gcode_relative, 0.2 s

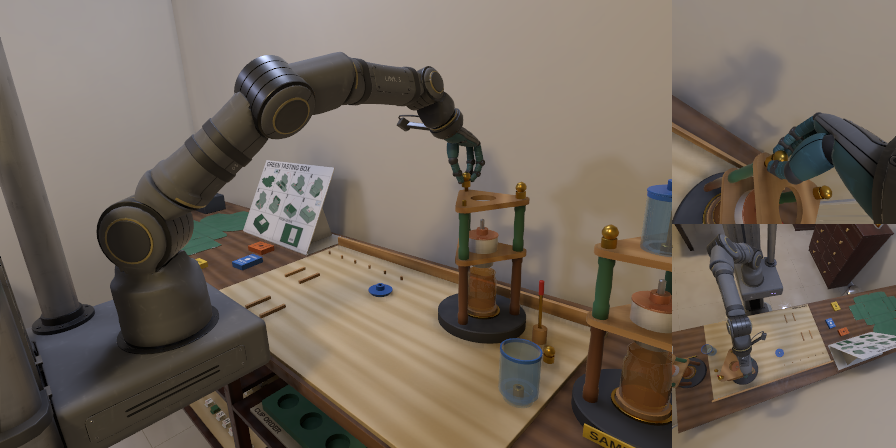R 653 -139 309, 5 -4 -100, 97 -22 6, 9, tips 13 27 104, 17 48 105, 4 49 105. Base. Camera -94 -618 492, 60 74 -30, 76 -65 -8

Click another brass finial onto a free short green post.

G91 G1 X0.1 Y-0.3 Z-5.1 A0.0 B0.0 C0.0 S0.0
M100 (index) 0.6 1.6 0.1
